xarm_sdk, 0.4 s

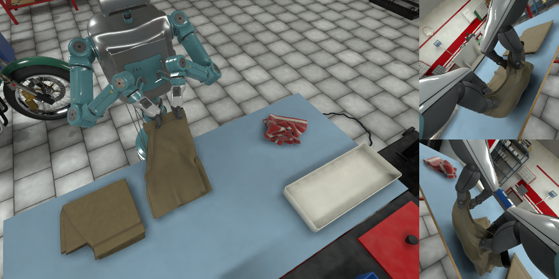R 504 -78 202, 10 3 -99, 92 39 10, 1, tips 16 34 125, 21 50 126, 4 50 125. L 506 19 202, 10 -4 -99, -90 42 -11, 0, tips 15 -35 125, 21 -50 126, 4 -50 125. Base. Camera 1182 -180 956, -53 27 -81, 49 87 -2
right.set_servo_cartesian([504.2, -78.4, 202.2, 174.1, 0.4, 112.8])
right.set_gripper_position(10)
right.move_thumb(16.4, 33.7, 125.4)
right.move_index(20.9, 50.0, 125.5)
right.move_middle(4.3, 49.7, 124.5)
left.set_servo_cartesian([505.9, 18.8, 202.4, -173.7, 0.3, -115.1])
left.set_gripper_position(0)
left.move_thumb(15.0, -35.3, 125.2)
left.move_index(20.8, -50.0, 125.5)
left.move_middle(4.2, -49.7, 125.4)
base.move(0.0, 0.0, 0.0)

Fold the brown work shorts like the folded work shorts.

right.set_servo_cartesian([508.0, -80.4, 200.3, 174.4, 0.5, 112.2])
right.set_gripper_position(0)
right.move_thumb(19.1, 67.2, 110.5)
right.move_index(18.8, 28.9, 115.4)
right.move_middle(4.8, 41.3, 119.7)
left.set_servo_cartesian([509.2, 18.5, 201.2, -173.9, 0.1, -115.2])
left.move_thumb(18.3, -67.4, 110.6)
left.move_index(18.9, -28.3, 115.0)
left.move_middle(5.0, -39.6, 120.2)
base.move(75.2, -2.0, -0.1)
